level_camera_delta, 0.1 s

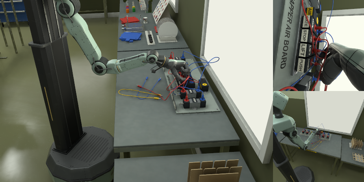R 287 826 1516, 56 60 -57, 75 -7 65, 0, tips 22 42 129, 25 66 131, 8 54 76, -13 52 67. Base. Camera 906, -2 51 86, 100 4 0

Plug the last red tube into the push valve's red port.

R500503501t501506498i501493497m500500500r500500500 B500500500
